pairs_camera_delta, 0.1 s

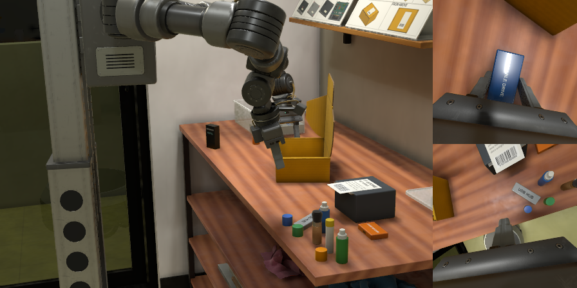R 158 48 1649, 28 87 40, 10 39 -92, 0. L 249 0 2288, 12 99 -8, -97 10 -23, 56. Base. Camera 1406, -3 -96 -26

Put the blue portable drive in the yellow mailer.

R: grip=+1 | L: position x=-1 y=-18 z=-6 rotation rx=+0.0 ry=-0.2 rz=-0.1 grip=-10 | base forward=+0 left=+0 turn_left=+0.0
